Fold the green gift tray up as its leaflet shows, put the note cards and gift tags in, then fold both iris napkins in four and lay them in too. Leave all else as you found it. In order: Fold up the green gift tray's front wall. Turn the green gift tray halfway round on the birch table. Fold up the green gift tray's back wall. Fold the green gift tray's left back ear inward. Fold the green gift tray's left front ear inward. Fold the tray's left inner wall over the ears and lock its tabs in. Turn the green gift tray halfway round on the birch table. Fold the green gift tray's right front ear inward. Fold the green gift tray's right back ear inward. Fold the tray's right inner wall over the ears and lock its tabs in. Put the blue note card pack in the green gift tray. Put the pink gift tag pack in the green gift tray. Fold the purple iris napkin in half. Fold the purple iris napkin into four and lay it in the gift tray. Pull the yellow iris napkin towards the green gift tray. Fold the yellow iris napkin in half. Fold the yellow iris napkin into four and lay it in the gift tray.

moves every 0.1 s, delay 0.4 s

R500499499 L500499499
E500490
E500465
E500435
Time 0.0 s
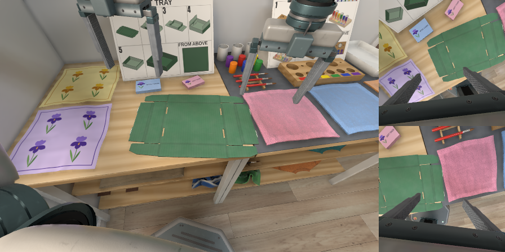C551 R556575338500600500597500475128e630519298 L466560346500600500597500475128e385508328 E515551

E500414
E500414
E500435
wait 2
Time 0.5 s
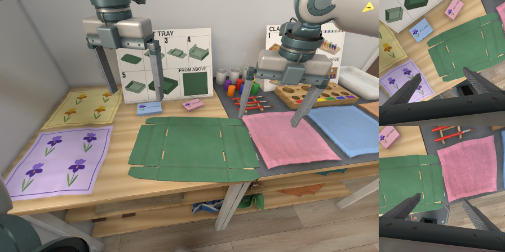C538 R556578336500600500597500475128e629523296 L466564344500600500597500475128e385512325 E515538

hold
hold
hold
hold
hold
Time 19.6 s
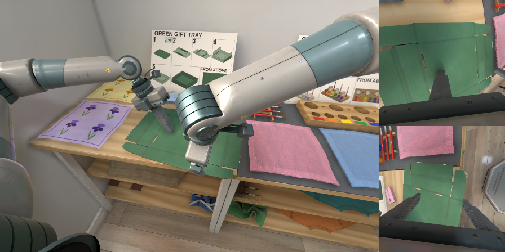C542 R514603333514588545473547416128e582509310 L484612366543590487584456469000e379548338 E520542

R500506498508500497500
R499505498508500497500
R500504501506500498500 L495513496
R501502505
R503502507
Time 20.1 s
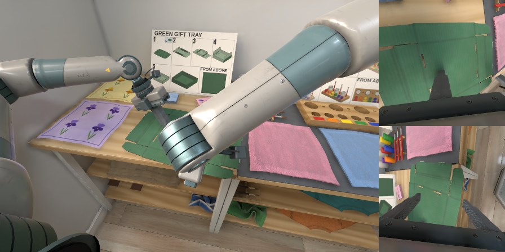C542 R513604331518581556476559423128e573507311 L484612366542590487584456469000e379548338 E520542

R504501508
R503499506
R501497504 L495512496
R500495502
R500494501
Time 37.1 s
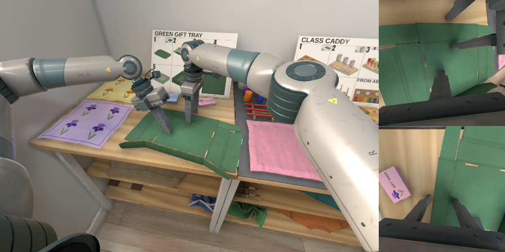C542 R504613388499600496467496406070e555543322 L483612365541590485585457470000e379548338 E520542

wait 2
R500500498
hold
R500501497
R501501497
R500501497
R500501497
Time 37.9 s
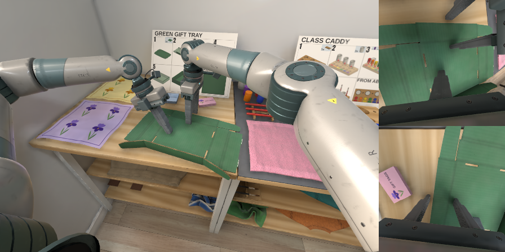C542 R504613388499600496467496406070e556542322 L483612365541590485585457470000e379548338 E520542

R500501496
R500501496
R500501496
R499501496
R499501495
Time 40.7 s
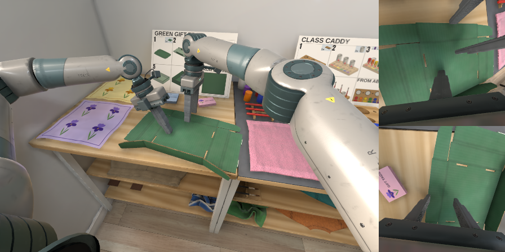C542 R503607384495599486466486407070e553541322 L483612365541590485585457469000e379548338 E520542

hold
R499498497
hold
R500499499
hold
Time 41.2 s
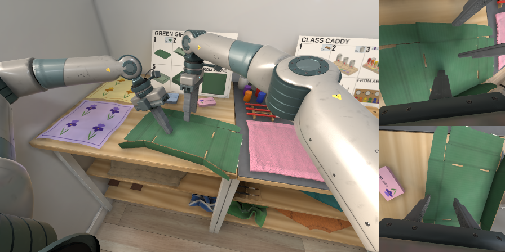C542 R502604382494599485466484407070e555540322 L483612365541590486585457469000e379548338 E520542

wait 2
R515495494502500499500 L497494499500500501510
R528491487503500499500 L494479497500499502514
R539487482504500498500 L494473495501494503500
R539486478504500499500 L497476493501490504504
R538486476504500499500 L498481492500486504500
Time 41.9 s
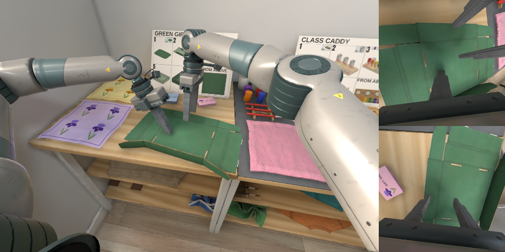C542 R503604381495599486466485407070e557539321 L483612365541590485585457469000e379547337 E520542

R538488476503499499500 L499486492500484505503
R537490476502498499500 L500488492500483505500
R537489475502498499500 L502489491499483505500e504487501
R536489473502498499500 L503490491499483505500
R537489473502497499500 L504491490499484506504
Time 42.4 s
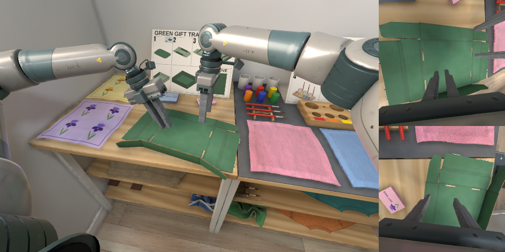C542 R520598372497600493466492406070e583531317 L481602362537592492591462483021e377543335 E520542

R536490473502497499500 L505493489500484506500
R536492473502497499500e538491479 L505494488500484505500
R536493473e537491477 L505495488500483505500
R536494473501498499500e536494477 L505495488499483505504
R535496472501497500500 L506497488499483505500
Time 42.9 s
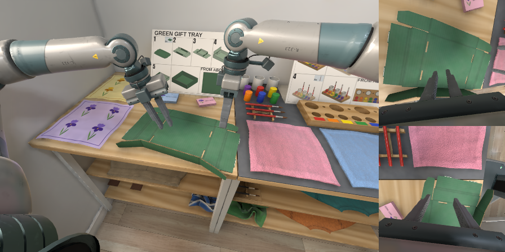C542 R537594361499600497470497405070e604526309 L482598358530595500595470509025e380537336 E520542

R535498472501497500500 L506497488499483505500
R534499470501497500500 L507499486499483505500
R532499469500497499500 L507499486500483504504
R531499467500497499500 L509499484500483503500e518486508
R530499466499497500500 L510499482499483502500e519487508
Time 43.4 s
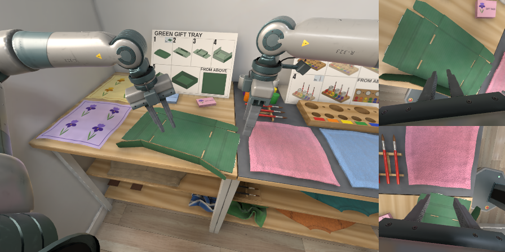C542 R553592349499600500474500403070e621523298 L484597353522597506591477534029e385532339 E520542

R529499464499497500500 L513500479499483501500e522486509
R529499463499497500500 L514501478499483501504e525485509
R528500463499497500500 L515501478499483501500e528485510
R526500464499497500500 L516501477499482501500
R517499475 L516501477499482501500
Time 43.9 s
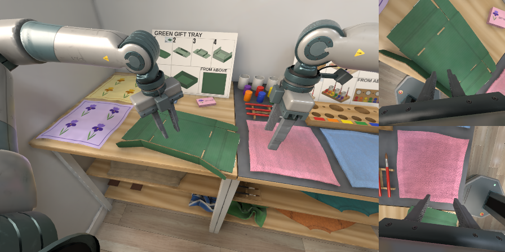C542 R567592335500600500479500402070e636524285 L488597346515598510580482558033e393526343 E520542

R508499487 L515502478499482501500
L513502480499483501500
L512503483499483501503
L510503485499483501500
L507504488500483501500
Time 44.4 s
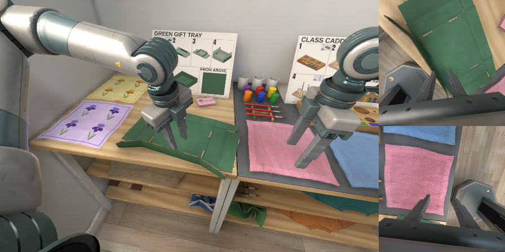C542 R576592322500600500482500402070e645525273 L495598337510599513561484578037e406519347 E520542

L504507492500486501500e519495503
L502513497500489501492e514502505
L501526501e511513509
L501537504499497500500e510524512
L501531503
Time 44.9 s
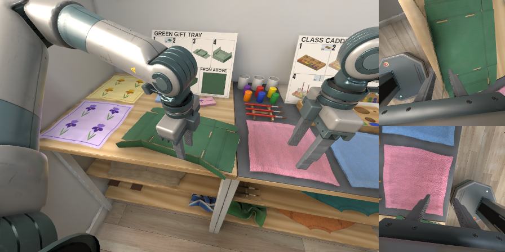C542 R576592322500600499482499402070e645525273 L499600331505599514539485591040e418514350 E520542

hold
L500503500
hold
hold
hold
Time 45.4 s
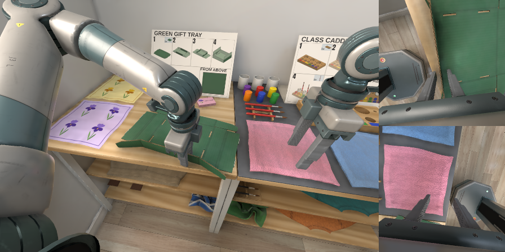C542 R576592322500600499482499402070e645525273 L500612332503599513534487593032e422520353 E520542

hold
L500498499500500499492
L500498498
L499498498500501499492
L499499499500501500492
L500499499500500500492
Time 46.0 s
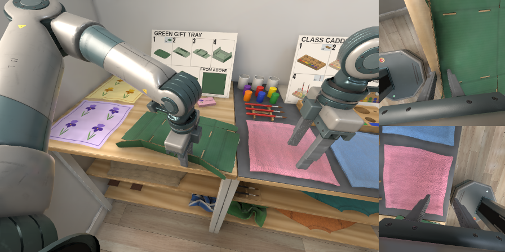C542 R576592322500600499482499402070e645525273 L500612332504599513534486593032e422521353 E520542

L500499499501500500493
L500495499501500499495
L499492499502500499497
L499488499503500499500
L499485499503500499497
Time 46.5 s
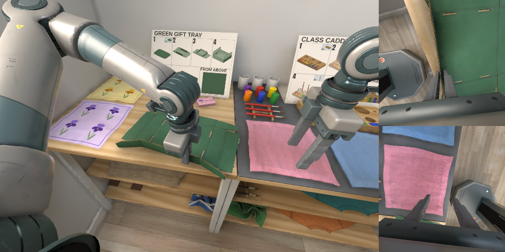C542 R576592322500600499482499402070e645525273 L500611332505599513534486593008e421521353 E520542

L500483499504500499500
L500481499504500499500
L500481499504500498500
L500481499504500498500
L499482499504500498500e496486492
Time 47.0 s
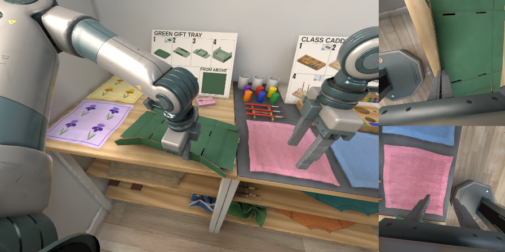C542 R576592322500600499482499402070e645525273 L500606332506598517534482592002e420517352 E520542

L499483499504500499500
L499485499504500499500
L500488499
L500492499
L500496499501500500500
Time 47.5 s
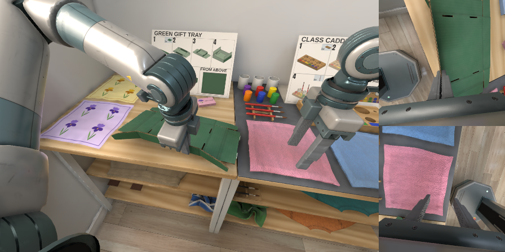C542 R576592322500600499482499402070e645525273 L500598332509597523533475591002e419511348 E520542

hold
hold
R503499496 L504500498499495500500
R506499493 L508501496498489500500
R510499490e508500488 L512501495497485501500
